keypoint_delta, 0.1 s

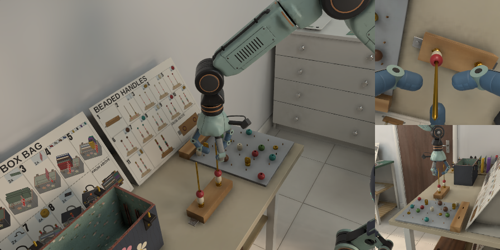R 16 656 807, 1 100 0, -73 1 -68, 36, tips 0 -26 132, 23 13 133, -22 13 133. Base. Camera 1610, -6 56 83, 99 10 0

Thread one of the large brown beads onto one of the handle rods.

R502454505499500494502500504t500500500i500500500m500500500 B500500500
